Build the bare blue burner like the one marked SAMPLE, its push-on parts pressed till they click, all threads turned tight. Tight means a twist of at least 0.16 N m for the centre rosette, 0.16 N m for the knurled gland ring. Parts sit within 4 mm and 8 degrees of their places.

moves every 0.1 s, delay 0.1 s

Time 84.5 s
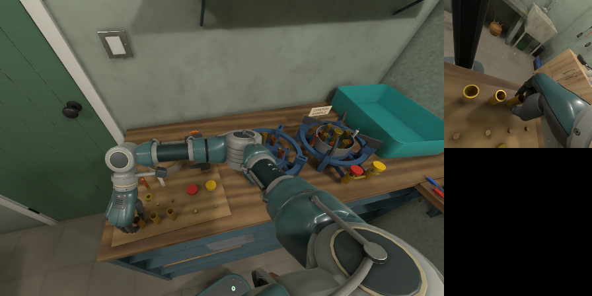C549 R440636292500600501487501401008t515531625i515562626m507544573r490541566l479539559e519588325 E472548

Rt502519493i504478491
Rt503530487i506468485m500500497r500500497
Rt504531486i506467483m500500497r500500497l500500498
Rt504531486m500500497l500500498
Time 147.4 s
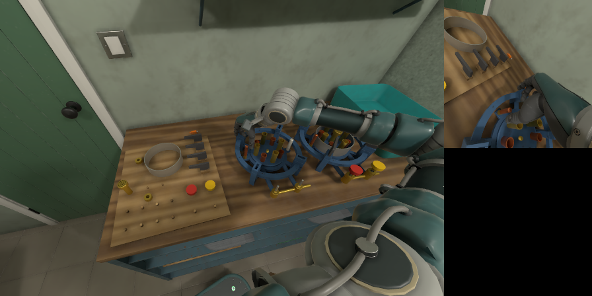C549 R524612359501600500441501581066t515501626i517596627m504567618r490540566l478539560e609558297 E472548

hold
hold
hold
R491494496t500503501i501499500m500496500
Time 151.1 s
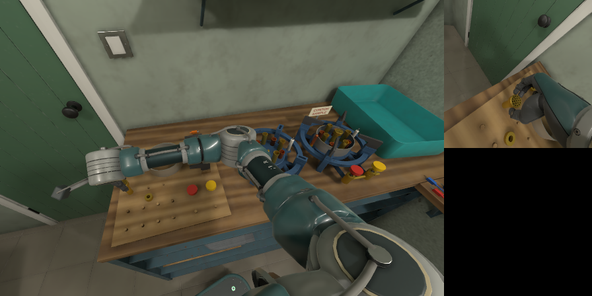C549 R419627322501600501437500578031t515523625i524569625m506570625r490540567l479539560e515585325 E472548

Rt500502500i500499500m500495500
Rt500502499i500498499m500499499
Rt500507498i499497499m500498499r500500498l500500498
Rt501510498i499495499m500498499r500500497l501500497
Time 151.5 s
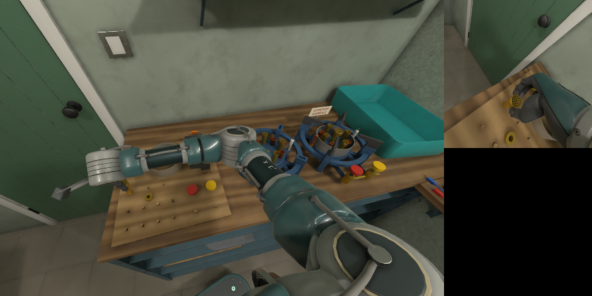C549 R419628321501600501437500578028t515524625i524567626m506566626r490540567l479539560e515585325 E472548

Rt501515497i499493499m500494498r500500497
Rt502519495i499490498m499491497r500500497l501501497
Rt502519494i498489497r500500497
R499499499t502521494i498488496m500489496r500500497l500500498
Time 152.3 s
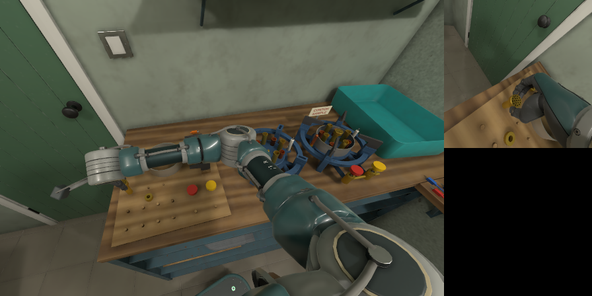C549 R419627321501600501437500578024t515527624i524566625m507566625r490540560l479540554e515585325 E472548

R507477501500498500500e507486507
R516473504500494500500t503525492i498486496m499488495r500501498l500501498
R531471509500488500500t503527491i498485496m500487495r499501499
R545472512500483500500r499501499
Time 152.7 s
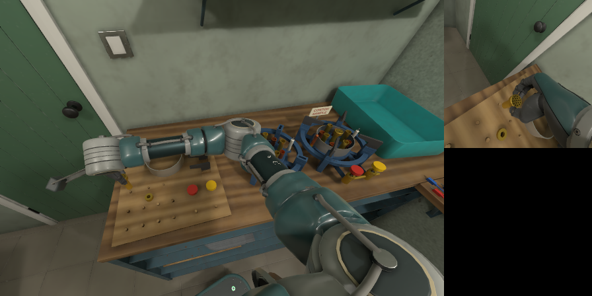C549 R423618323501600501434500575024t515527624i524566625m506565625r491541557l478541552e518580328 E472548

R554474515500480500500r499501499
R557478516500479500500i497486495r500502499e571485504
R558482516500478500500e572484497
R558484516500478500500
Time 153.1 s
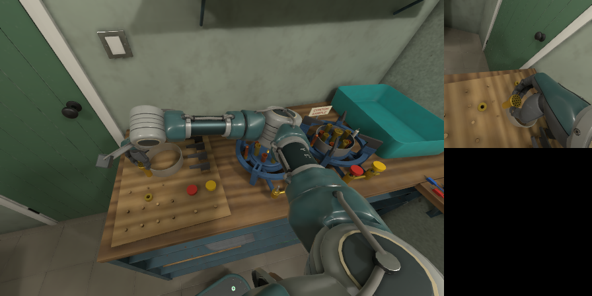C549 R444607329500600501415500553024t515526624i525565626m506565625r490542556l478542551e545574332 E472548

R558486516499477500500
R559487517499477499500
R559489517500478499500
R559490517500477500500
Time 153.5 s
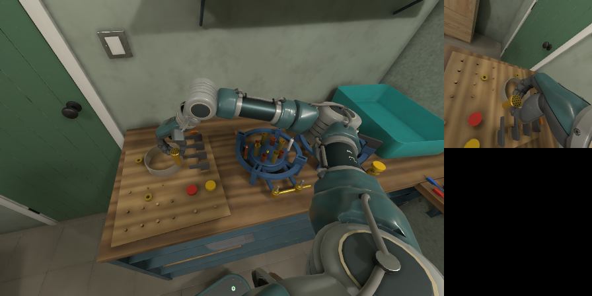C549 R470601337501600500402500522024t515526624i524565625m506565625r490543556l478542551e573568326 E472548

R560491517499477500500
R560493517499477499500
R560495517500477499500
R560496517500477499500
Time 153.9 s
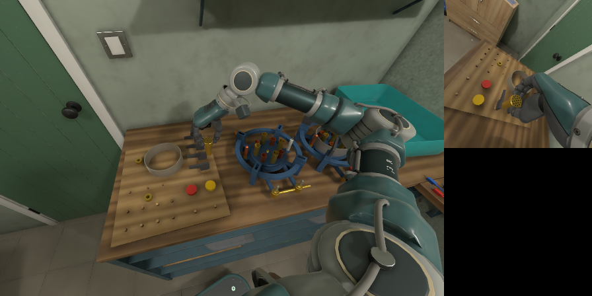C549 R496597344500600500401500488024t515526624i524565625m506565625r490543556l478542551e591565316 E472548

R561497517499477499500
R561499517499477499500
R561502518499477499500e505495496
R559505517499477499500
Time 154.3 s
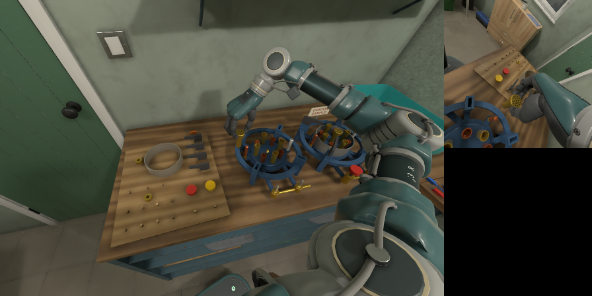C549 R522596352500600500411500455024t515526624i524565625m506565625r490543556l478542551e597563310 E472548

R555509515500479499500
R547514512500482499500
R533517508499487499500
R518518504499492498500
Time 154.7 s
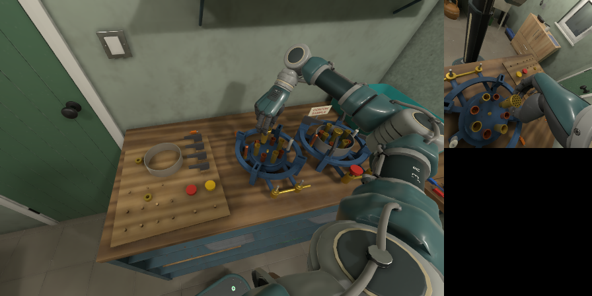C549 R546599359499600500429500430024t515526624i524565625m506565625r490543556l478542551e598562309 E472548

R507512501
hold
R500500498
hold
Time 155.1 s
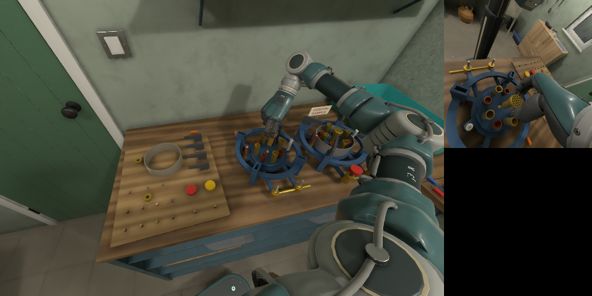C549 R551604361500600499434500425024t515526624i524565625m506565625r490543556l478542551e597563310 E472548

hold
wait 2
R498501498501500499500
R498504498
R498508498
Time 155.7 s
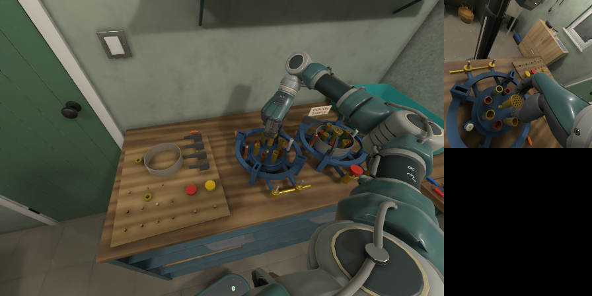C549 R550605361501600500434501425024t515526624i524565625m506565625r490543556l478542551e597563310 E472548

R499511499500500499500
R500513499
R500512498
R499509498
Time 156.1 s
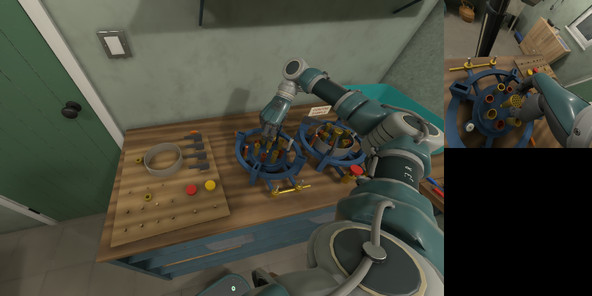C549 R550609361502600500434501425024t515526624i524565625m506565625r490543556l478542551e597565310 E472548

R499507498
R499505498
R499504498
R500504499
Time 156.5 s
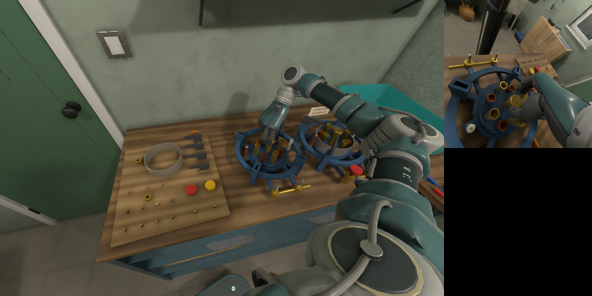C549 R550613361502600500434501425024t515526624i524565625m506565625r490543556l478542551e597565310 E472548

R500504499
hold
hold
R499501499500507500500
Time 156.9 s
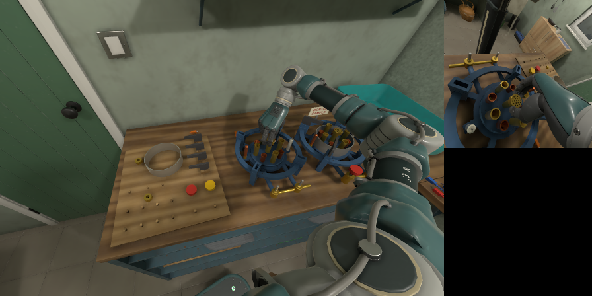C549 R550615361502600500434501425024t515526624i524565625m506565625r490543556l478542551e597566310 E472548

R499501499501514500500t503526492m499489496
R500501499501523500500
R500501499500531500500t503525492i498487496
R500501499500540500500t503524492m500490496
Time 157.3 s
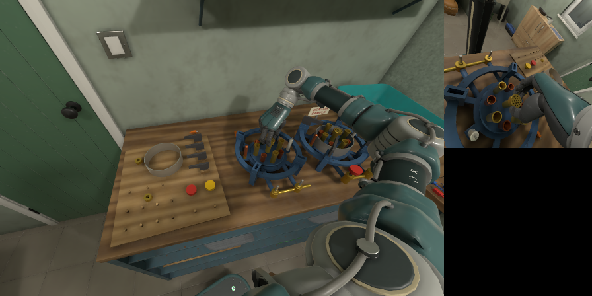C549 R550615361502600500421502439024t515526624i524565625m506565625r490543556l478542551e601564307 E472548

R500501499500548500500
R500501499501553500500
R500501499501555500500
R500501499500550500500e516478470
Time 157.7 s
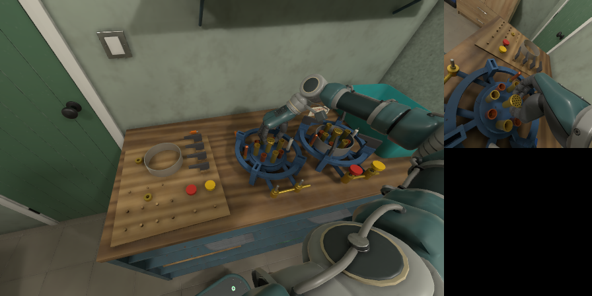C549 R550615361502600499400502502024t515526624i525565625m506565625r490543556l478542551e611556294 E472548

R500501499500544500500
R500501499501539500500
R500501499501536500500
R500501499500534500500
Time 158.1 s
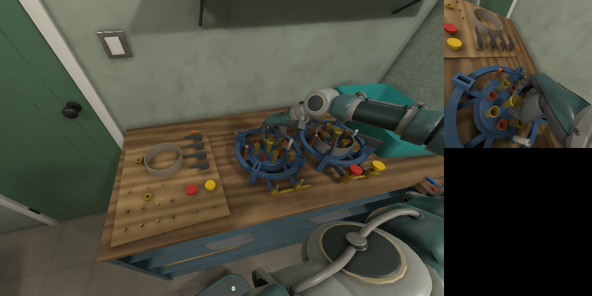C549 R551615362501600498424502565024t515526624i525565625m506565625r490543556l478542551e616548284 E472548

R500501498500534500500
R500501498500536500500
R500501499500538500500
R500501498500543499500
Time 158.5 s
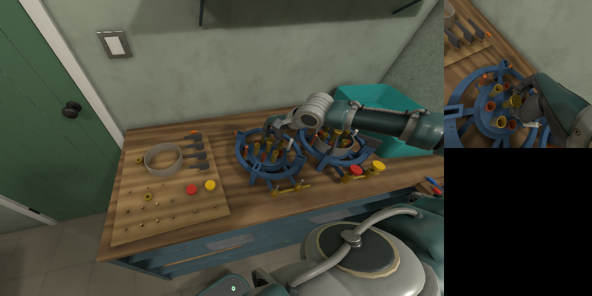C549 R551615362500600498466502594024t515526624i525565625m506565625r490543556l478542551e616545283 E472548

R499501498500549499500
R499501499500553499500
R500501499500554500500
R500501498500548499500
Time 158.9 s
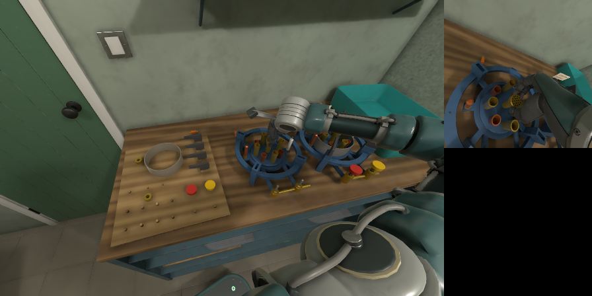C549 R551615362499600499535501594024t515526624i525565625m506565625r490543556l478542551e612555293 E472548

R499501498500539499500e478521528
R499501498500524499500
hold
hold
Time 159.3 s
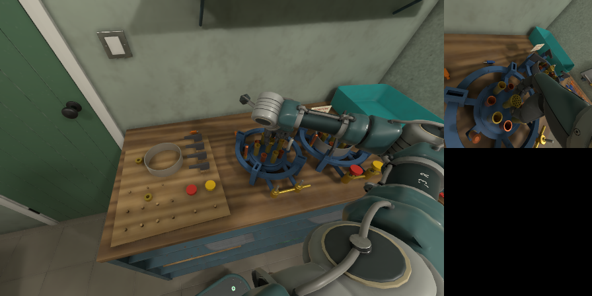C549 R551615361499600501579501561024t515526624i525565625m506565625r490543556l478542551e603564304 E472548

R499500499t503520494i498489497m500492497
R498500499499498499500t501509498i499495499m500497499
R498500499500491499500t500499500i500501500m500501500
R498500499500483500500i500501500m500501500
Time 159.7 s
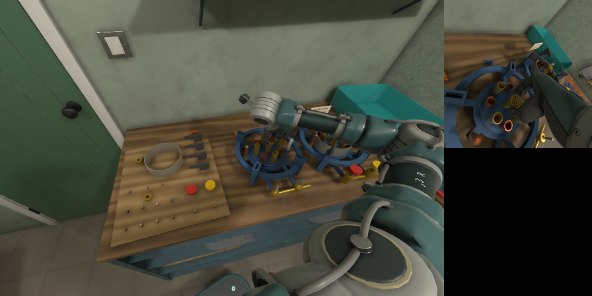C549 R551615361500600500579500561024t515526624i525566625m506565625r490543556l478542551e603565305 E472548

R499500499500471500500t500498500i500502500m500501500
R499499499500460500500t500498500i500502500m500501500
R500498498500452500500t500496500i500505500m500504500
R500499498501447500500t500494500i500506500m500508500r500499502l500499501
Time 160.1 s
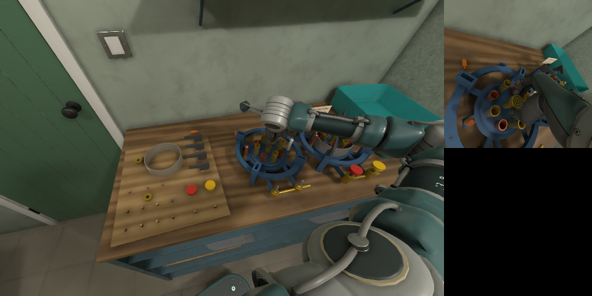C549 R551615361500600499548501587030t515523624i525568626m506568625r490543556l478542551e609558296 E472548

R500499498501450500500t500496500i499505500m500506500r500498506l500498505
R500499498500455501500r500498504
R499499499500460501500r500497504
R500498500501465501500r500499505l501499503
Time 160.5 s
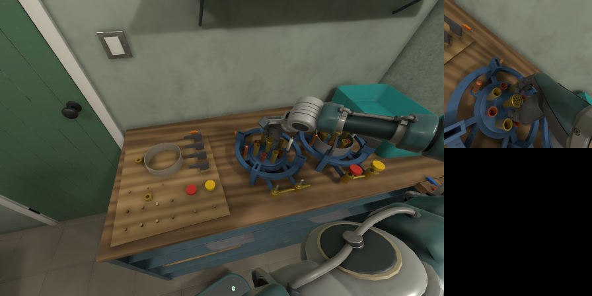C549 R550615361501600499477502597041t515519624i524574626m506574625r490541560l478540555e616547284 E472548

R500499500501468501500l501499503
R500499500501468501500t500501500
R500499499500467500500r500500502l500500502
R499499499500467500500r500500501
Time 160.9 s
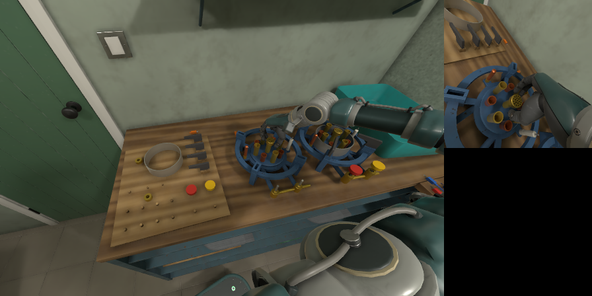C549 R551615361501600500432501574041t515519624i524574626m506574625r490540565l479539558e616545282 E472548

R498499499500461500500
R498499499500454500500
R498499499500449501500
R499500498500446501500
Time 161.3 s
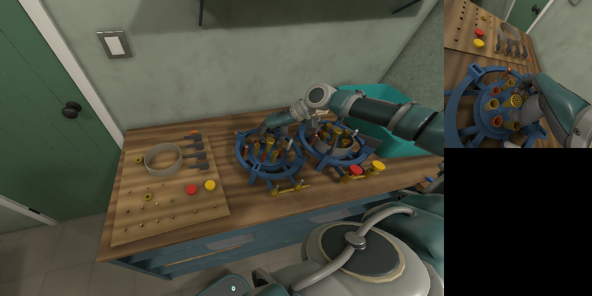C549 R550615361501600499403501524040t515519624i524574626m506574625r490540566l478539559e613552289 E472548

R499500498500445500500
R499499498500445499500
R500499498500451499500
R500500498500460499500e474512525
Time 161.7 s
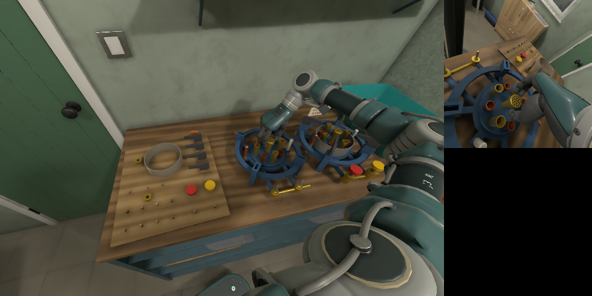C549 R550615361500600500416500446040t515519624i524574626m506574625r490540566l478539559e602564304 E472548

R500500498500474499500
hold
R501499498500498499500
hold
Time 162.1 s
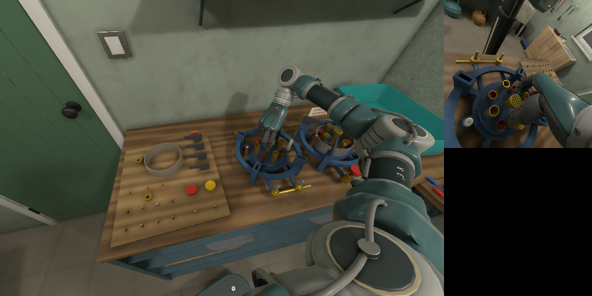C549 R550615361500600500444500417040t515519624i524574626m506574625r490540566l478539559e596567311 E472548

Rt500501500i500499500
R499500499t500505500i500494500m501495500
R499500499500502499500
R499500498500503499500t500505500i500494500m500495500
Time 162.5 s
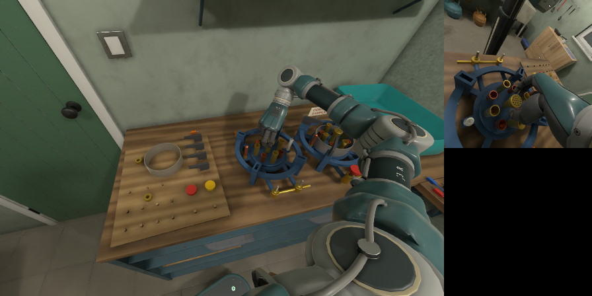C549 R550615361500600499444500417035t515522624i524571626m506572625r490540566l478539559e595567311 E472548

R500499498500504500500t500504500i500494500m500495500
R500499498501507500500t500499500i500494500m500495500
R500499498501511500500t500499500i500499500m500495500
R500499498500518500500t500501500i500497499m500499500
